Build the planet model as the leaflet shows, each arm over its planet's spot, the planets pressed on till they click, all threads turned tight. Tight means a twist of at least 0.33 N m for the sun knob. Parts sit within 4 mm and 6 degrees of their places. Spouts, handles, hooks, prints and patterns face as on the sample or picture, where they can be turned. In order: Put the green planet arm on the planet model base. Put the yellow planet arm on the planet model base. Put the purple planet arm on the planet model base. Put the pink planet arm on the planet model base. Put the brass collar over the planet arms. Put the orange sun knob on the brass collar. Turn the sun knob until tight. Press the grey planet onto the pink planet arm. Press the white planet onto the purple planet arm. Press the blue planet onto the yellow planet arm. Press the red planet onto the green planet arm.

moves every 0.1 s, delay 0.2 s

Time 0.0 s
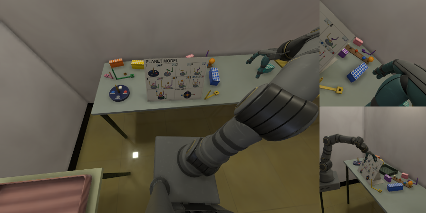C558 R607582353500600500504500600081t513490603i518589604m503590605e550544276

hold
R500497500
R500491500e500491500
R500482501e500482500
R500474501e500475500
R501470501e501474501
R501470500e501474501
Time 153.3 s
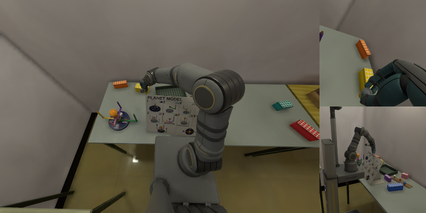C558 R472634366500600500440500580012t512524605i518549606m503549605e531549291

R448500457500496500500
R449501455500495500500
R451503454500496501500
R452505452500496501500
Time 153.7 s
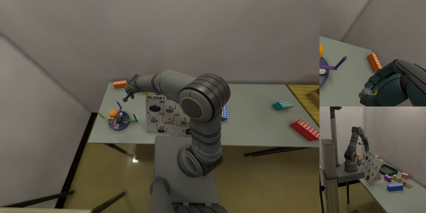C558 R452634351500600500436500577012t512524605i518549606m503549605e522549287

R454508451499496501500
R457510451499496500500
R463513455500496500500
R470515461500496500500
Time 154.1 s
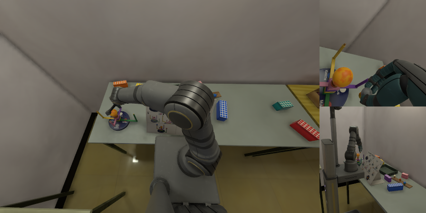C558 R434636335500600500432500573012t512524605i518549606m503549605e513550283

R480513473
R489510485
R496506494
hold
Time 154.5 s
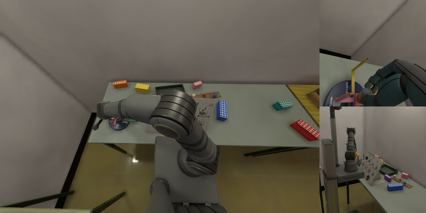C558 R423641321500600500429500570012t512524605i518549606m503549605e506553279

R501500500
Rt503514496m500498499
hold
hold
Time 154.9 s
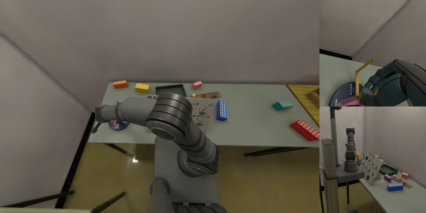C558 R421643319500600500428500570012t512524605i518549606m503549605e504554279

hold
hold
R502499502
hold
hold
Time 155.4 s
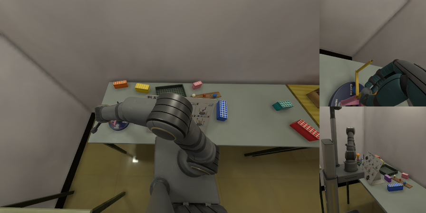C558 R421642319500600500428500570012t513524605i518549606m503549605e504554279

hold
hold
R500500502496500499500
R499501503491499497500
R499502503490499497500
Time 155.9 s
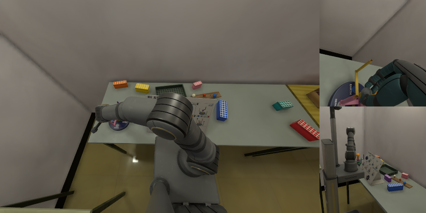C558 R421642319500600499428500570012t513524605i518549606m503549605e504554279

R500503502492499498500
R500503501
R501505500t502514496i499488495
R501505500
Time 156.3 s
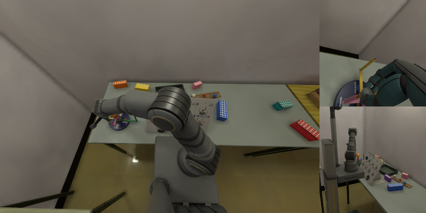C558 R421643319503599489428510569012t513524605i518549606m503549605e505555284

R501505500
R501505501
R501505501
R501506501
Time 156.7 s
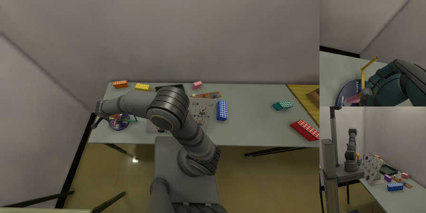C558 R421645319503599488428510569012t513524605i518548605m503549605e504556285

R501505500
R501504500
hold
hold
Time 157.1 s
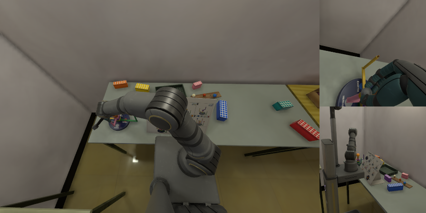C558 R421647319503599489428510568012t513524605i518548605m503549605e503557285

R501502501t502518494i498486494m500497499
R501504500t504530487i498479489m501493497
R502506500t506538479i498473484m501490495
R502507500
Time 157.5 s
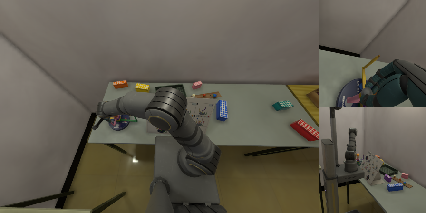C558 R421648319503599489428510568012t513524605i517548605m503549605e503557285

R502508501t506539478i498472484m500489495
R502510501t506538479
R502510501
Rt505538479i498474486m502487494
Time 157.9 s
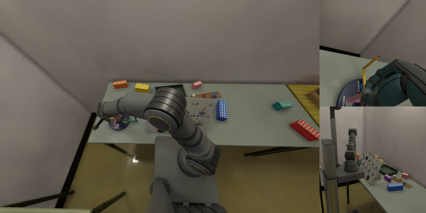C558 R420648319503599489428510568010t513526604i518548605m503548605e502557286

R502510501
hold
hold
R501507500t503531487i498479490m498489494
R501504500t501511497i499493498m499496499
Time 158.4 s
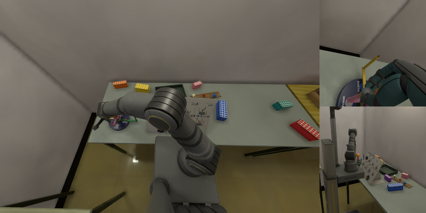C558 R420648320502599489428509569011t513525604i518548605m506549605e502557286

R501501500t500499500i500501500m500501500
R502498500i500502500m501502500
R502497500t500499500i500502500m501502500
R501496500t500499500i500502500m501502500
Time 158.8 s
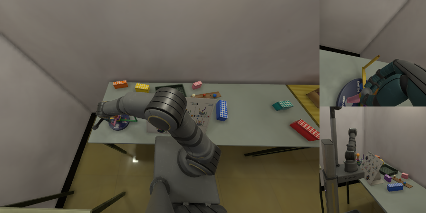C558 R421648320503599489428510569013t513523605i518548606m505549606e502557285

R501493500t500495500i499506500m501506500
R502488500t500492500i500513499m500512500
R507478503t500490500i499515499m498515499
R514468508t500493500i500510500m497510500
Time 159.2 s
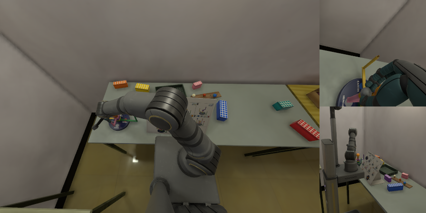C558 R421647319503599488428510569019t513521605i518552606m507553606e503557285

R525460514501501500500t500497500m498504500
R536456520m499500500
R545458525501500501500
R550462528
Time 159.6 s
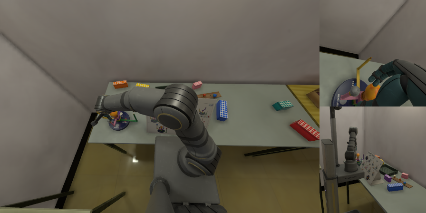C558 R425637321503599489428510569041t513513605i518566606m504566605e510552284

R553467529501500500500
R554471530501500500500
R557475531501500500500
R558479532
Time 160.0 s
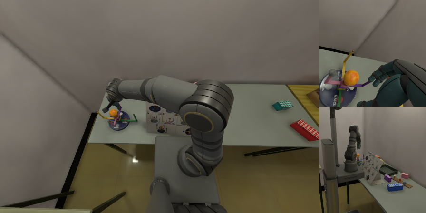C558 R442623330502600490428508569041t513513605i518566606m504566605e523546280

R559483532501500500500
R560487532
R561491532502500500500
R562495532
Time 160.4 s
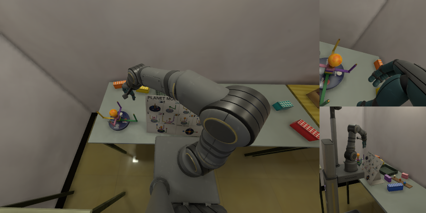C558 R462615341501600492428507569041t513513605i518566606m504566605e532543273

R562499531
R562504531501499500500
R561508531
R561512530501500500500
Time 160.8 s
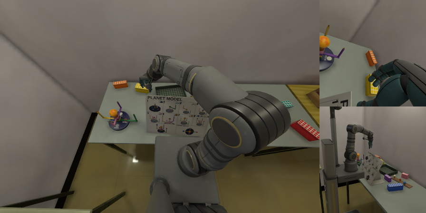C558 R484613352501600493428505570041t513513605i518566606m504566605e535543271

R561516529
R560519528502500500500
R559523527
R558526526
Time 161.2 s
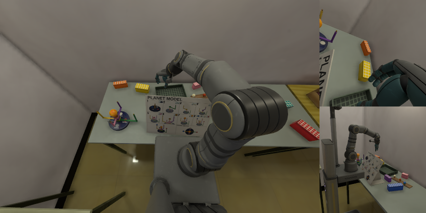C558 R505617362501600494428505569041t513513605i518566606m504566605e537543276

R558529525501500500500
R557532523502500500500
R555535522
R553537521
